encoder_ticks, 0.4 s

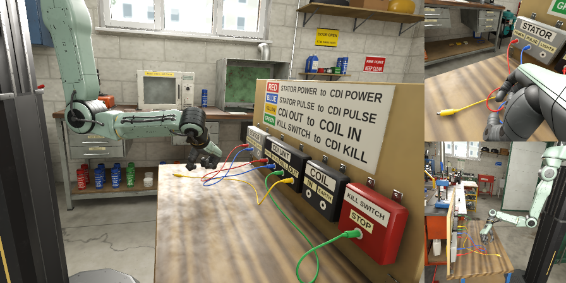R joints 23 -1 99 41 -91 -43, 466 12 66, -23 33 -91, 85 52 -3, 14, tips 22 33 129, 23 79 130, 7 53 89, -13 49 79. Torso joints 757. Base. Camera 337 -809 395, 21 94 -26, 98 -20 4
2307,2035,3170,2519,1010,1564,14,22,33,129,23,79,130,7,53,89,-13,49,79,757,0,0,2048

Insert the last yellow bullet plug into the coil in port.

2209,2066,3090,2534,881,1352,14,22,33,129,23,79,130,7,53,89,-13,49,79,757,0,0,2048
